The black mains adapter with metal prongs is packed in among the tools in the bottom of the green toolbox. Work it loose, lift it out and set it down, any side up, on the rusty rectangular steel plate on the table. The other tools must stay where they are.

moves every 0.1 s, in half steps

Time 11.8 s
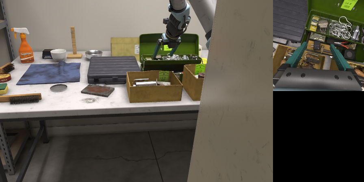C525 R536583533482580557596500530079e530483424

R494528517
R490546522e483532535
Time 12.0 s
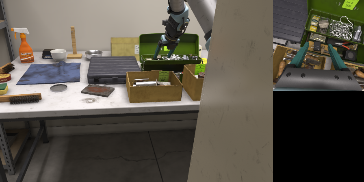C525 R535586535482580557596500530061e529485426

R492562524503500500500e481540542
R492574518e482544543
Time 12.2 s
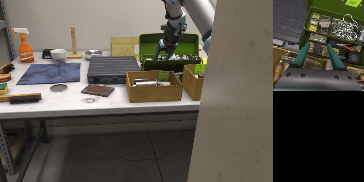C525 R533593538482580557596500530058e526490431

R498572513
R497562506
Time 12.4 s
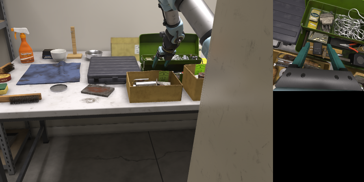C525 R533601539482580557596500529058e525494435

R500548500
R501534499
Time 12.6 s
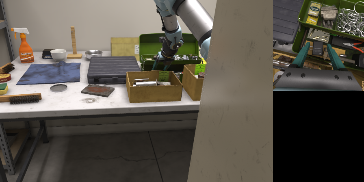C525 R533607540482580558596500529058e524498438

R501522499
hold
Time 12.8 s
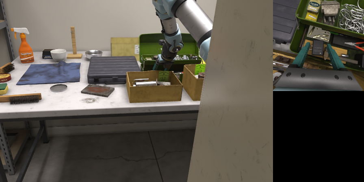C525 R533610540482580558596500529058e523500439

R500500500
hold
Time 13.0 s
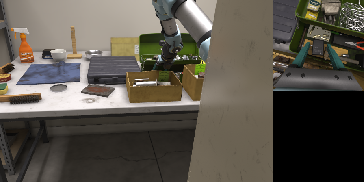C525 R533610539482580558596500529058e523500439

hold
R501498499
R501498499500500500460
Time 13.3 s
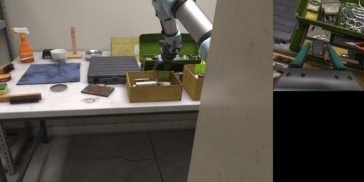C525 R533610540482580558596500529058e523500439

R501498499500500500460
R500498500500500500460
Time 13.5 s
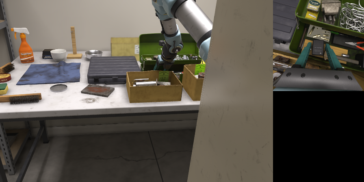C525 R533610540482580558596500529048e523500439

R500498500500500500460
R501498499500500500461
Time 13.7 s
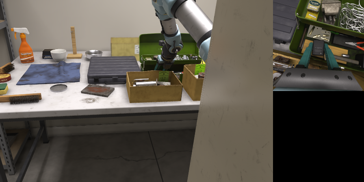C525 R533610540482580558596500529038e523500439

hold
hold
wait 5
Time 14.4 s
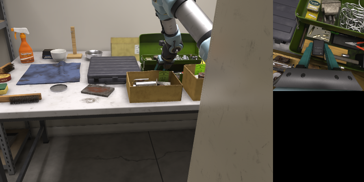C525 R533610540482580558596500530038e523500439

R501480499
R501462499
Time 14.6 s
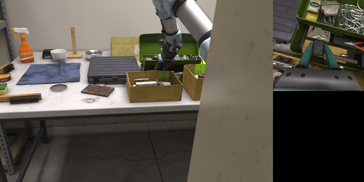C525 R533607539482580558596500529038e523499439

R501442499
R499426499e516462467
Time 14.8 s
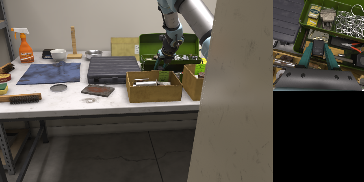C525 R533601539482580558596500529038e525495436

R494408497e512456457
R483402491501498501500e509456451
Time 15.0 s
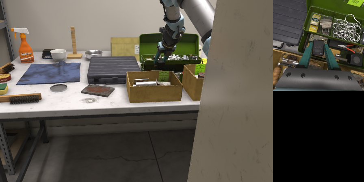C525 R533594539482580557596500530038e527491432

R458414481504494502500
R432438470504492502500
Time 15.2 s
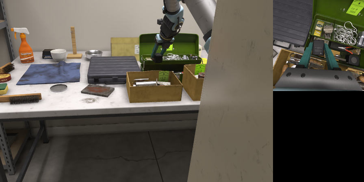C525 R527582536480579558595500532038e527486426

R413462463506490500500
R403480458507486502500
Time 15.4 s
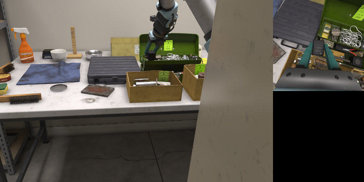C525 R519580533478578559594500535038e526483420

R400494455506482503500
R400498455503480503500
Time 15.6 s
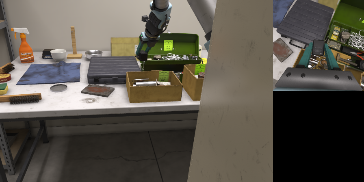C525 R508579529474576559591500541038e526482416

R402502454503480503500e484498474
R402500454501480501500
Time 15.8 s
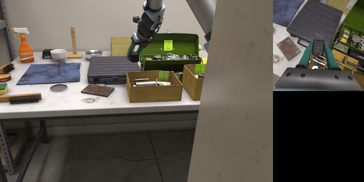C525 R495580523468575557587500549038e524481413

R402502454500478500500
R402504454499478499500
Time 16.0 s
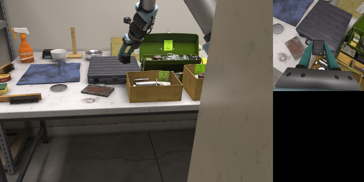C525 R484580518463576554583500556038e522482411

R402510454497480497500
R405518454496482498500
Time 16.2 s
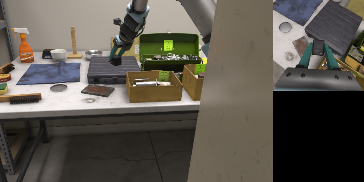C525 R476581514461577551579499561038e518483408

R413536457494484497500
R423552462496486496500
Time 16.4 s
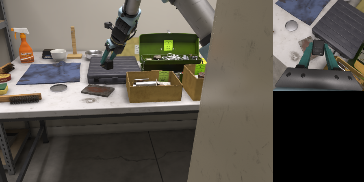C525 R466585510459578547576500565038e514486408

R438570470497490497500e456542508
R458578481499494499500
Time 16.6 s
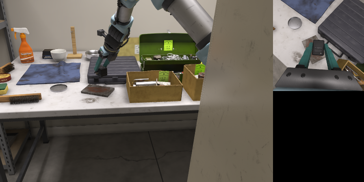C525 R457595506458579544572499569038e509491408

R478574488
R493562495499498501500
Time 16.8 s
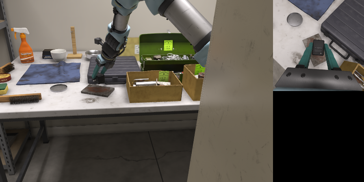C525 R455603505458580544572499569038e506495411

R501544499
R501528499500500500500
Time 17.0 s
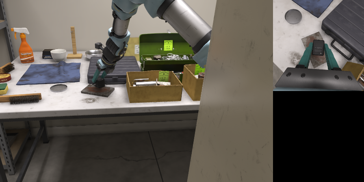C525 R455607505458580543572500570038e506497414

R501514499
hold
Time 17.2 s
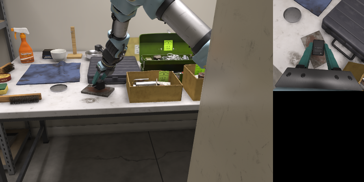C525 R455609505458580544572500570038e505498414

hold
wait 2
R501498499
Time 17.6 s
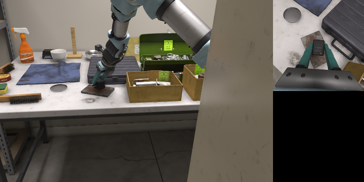C525 R455609505458580544572500570038e505498414

R501502499
R501506499
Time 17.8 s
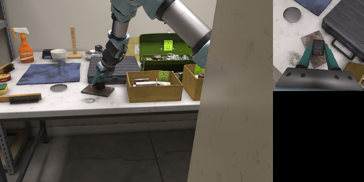C525 R455609505458580544572500570038e505498414

R501508499
R501510499
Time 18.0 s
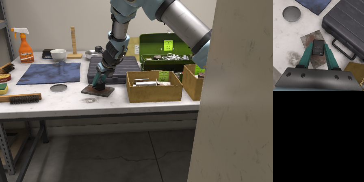C525 R455611505458580544572500570038e504499415

R500510500
R501498499
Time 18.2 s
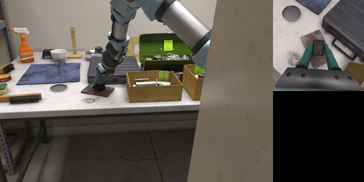C525 R455611505458580544572500570038e504500415

hold
hold
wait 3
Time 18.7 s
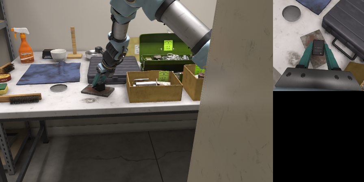C525 R455611505458580544572500570038e504499415

R500498500500500500522
hold
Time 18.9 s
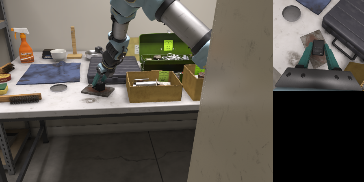C525 R455611505458580544572500570044e504499415

hold
hold
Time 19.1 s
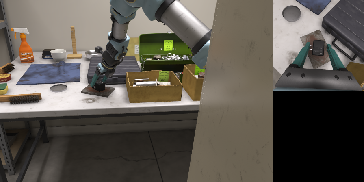C525 R455611505458580544572500570057e504499415

hold
R503490497
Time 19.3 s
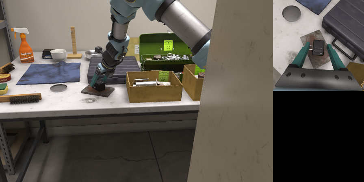C525 R455611505458580544572500570060e504499415

R506476495
R512456489501500501500
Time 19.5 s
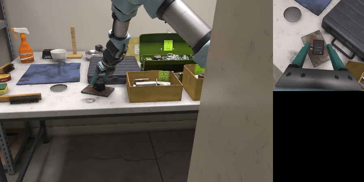C525 R456608504458580544572500570060e505498414

R519440483
R527428473503500503500
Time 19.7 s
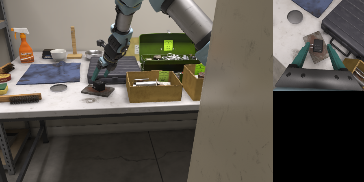C525 R458601502457579544572500570060e509493412

R534422466504500504500
R534426463504500504500
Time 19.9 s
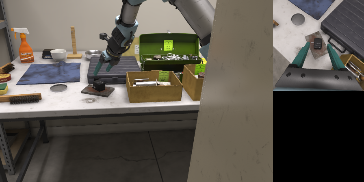C525 R462592498456577546572500570060e515486408

R530438467e546452461
R524456476501500501500
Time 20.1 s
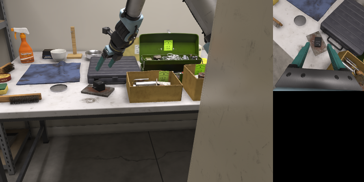C525 R464587495455577546572500569060e520480403

R516470482
R512482492
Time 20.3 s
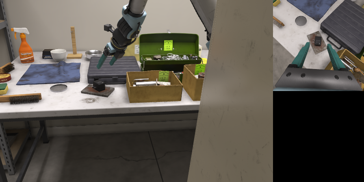C525 R467583493455576547572500570060e523478401

hold
hold
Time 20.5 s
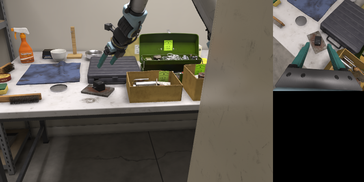C525 R467583493455576547572500570060e524477401

hold
hold
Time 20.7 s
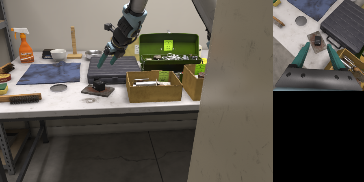C525 R467583493455576547572500570060e524477401

hold
hold
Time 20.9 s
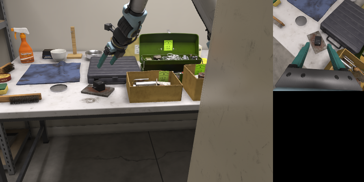C525 R467583493455576546572500570060e524477401

hold
hold
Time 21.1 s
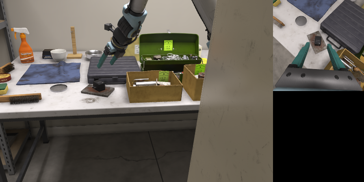C525 R467583493455576546572500570060e524477401

done
